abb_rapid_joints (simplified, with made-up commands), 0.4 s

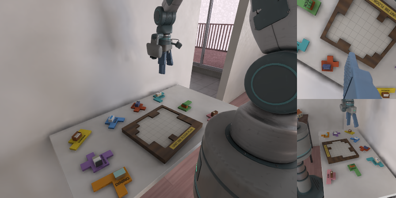R joints 34 25 109 0 46 -34, 449 -284 1085, 0 0 -100, 0 100 0, 90. Torso joints 287. Base. Camera 148 403 1331, 43 -77 -48, -87 -49 0
MoveAbsJ [34.1,24.5,109.2,0.0,46.2,-34.1], v10, fine, tool0;
g_MoveTo 90.0;
Set_torso [287.3];
Set_base [0.0,0.0,0.0];

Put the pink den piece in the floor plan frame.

MoveAbsJ [34.0,24.4,109.4,-0.1,46.1,-33.9], v150, fine, tool0;
Set_base [7.2,-39.5,0.0];
